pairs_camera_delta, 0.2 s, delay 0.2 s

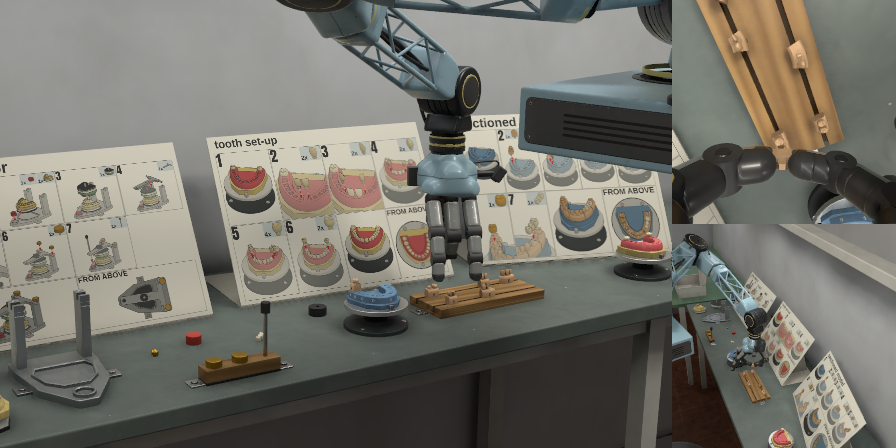R 181 53 1878, -1 98 21, 13 21 -97, 8, tips 0 -18 158, 30 95 176, 0 13 160, -30 95 176. Camera 600, 1 -97 -25

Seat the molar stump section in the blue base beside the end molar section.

position x=-46 y=-2 z=-41 rotation rx=-0.3 ry=+16.1 rz=+3.7 grip=-8 thumb thumb_x=+0 thumb_y=+5 thumb_z=-2 index index_x=+0 index_y=+0 index_z=+0 middle middle_x=+0 middle_y=-6 middle_z=-4 ring ring_x=+0 ring_y=+0 ring_z=+0
